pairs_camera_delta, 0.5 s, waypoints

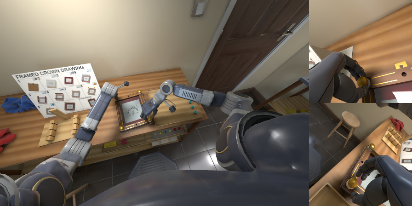R -28 85 652, 0 54 84, -90 36 -23, 35, tips 15 22 124, 24 72 125, 6 72 125, -10 40 66, -21 39 59. L -283 -39 754, 0 53 84, 59 68 -43, 16, tips 14 -30 124, 22 -60 125, 5 -60 125, -11 -43 55, -22 -42 51. Base. Head -13 57. Camera 1467, 0 -54 -84

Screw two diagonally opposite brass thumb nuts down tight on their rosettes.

R: position x=-4 y=+16 z=+10 rotation rx=-0.1 ry=-0.2 rz=-0.4 grip=+1 thumb thumb_x=+0 thumb_y=+0 thumb_z=+0 index index_x=+0 index_y=+0 index_z=+1 middle middle_x=+0 middle_y=-1 middle_z=+0 ring ring_x=+0 ring_y=+0 ring_z=+0 little little_x=+0 little_y=+0 little_z=+0 | L: position x=-1 y=+2 z=+2 rotation rx=-0.2 ry=+0.0 rz=+0.1 grip=-14 thumb thumb_x=-1 thumb_y=-28 thumb_z=-11 index index_x=-2 index_y=+18 index_z=-7 middle middle_x=+1 middle_y=+10 middle_z=-4 ring ring_x=+1 ring_y=+1 ring_z=+0 little little_x=+0 little_y=+0 little_z=+0 | base forward=+0 left=+0 turn_left=+0.0 | head pan=+0.1 tilt=-0.1
